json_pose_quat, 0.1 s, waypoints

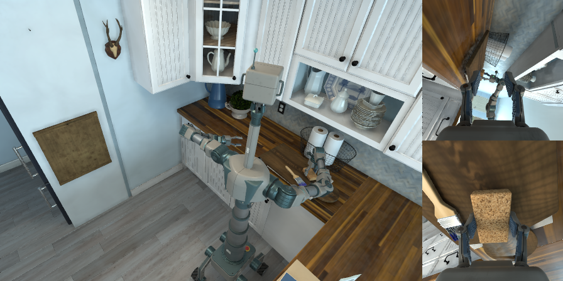R 611 -167 77, 0 -1 -100, 83 -55 1, 61. L 460 397 135, 75 -65 -12, 27 14 95, 50. Base. Camera -881 -510 1469, 57 52 -64, 69 -72 3
{"right": {"position": [0.611, -0.167, 0.077], "rotation": [0.004, 0.881, 0.474, -0.001], "gripper": 0.061}, "left": {"position": [0.460, 0.397, 0.135], "rotation": [0.637, 0.630, 0.402, 0.186], "gripper": 0.050}, "base": [0.000, 0.000, 0.000]}

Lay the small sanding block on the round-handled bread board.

{"right": {"position": [0.610, -0.170, 0.066], "rotation": [0.003, 0.881, 0.473, 0.003], "gripper": 0.052}, "left": {"position": [0.460, 0.396, 0.136], "rotation": [0.637, 0.629, 0.407, 0.182]}}
